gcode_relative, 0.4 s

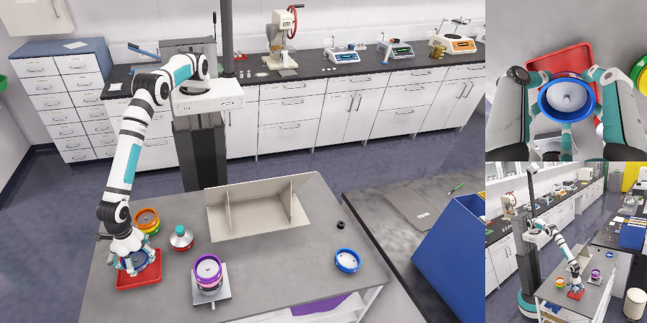R 682 -314 71, 3 1 -100, -30 95 0, 82, tips 0 -48 146, 47 -14 146, 29 40 146, -28 40 146, -46 -14 146. Base. Camera 1279 -69 943, -75 18 -64, 24 97 -1

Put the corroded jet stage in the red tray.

G91 G1 X-1.0 Y0.4 Z-4.0 A0.0 B0.0 C0.0 S67.0
